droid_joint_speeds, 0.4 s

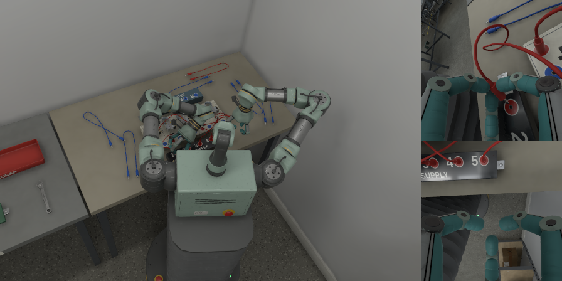R joints 110 42 -100 128 -108 101 -31, 383 -170 186, 0 0 -100, -13 -99 0, 24, tips 0 -20 132, 17 10 133, -17 10 132. L joints 88 7 -116 92 -118 144 54, 331 139 68, -53 64 -55, 83 53 -19, 10, tips 0 15 132, 10 -6 131, -11 -6 131. Torso joints 377. Base. Camera -622 194 1540, 56 -14 -81, -7 -99 11

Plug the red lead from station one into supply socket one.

[0.00, 0.00, 0.00, 0.00, 0.00, 0.00, 0.00, 0.83, 0.000, 0.000, 0.000, 0.000, 0.000, 0.000, 0.000, 0.000, 0.000, 0.00, 0.00, 0.00, 0.00, 0.00, 0.00, 0.00, 1.00, 0.000, 0.000, 0.000, -0.007, -0.002, -0.003, 0.006, -0.001, -0.002, 0.000, 0.000, 0.000, 0.000]
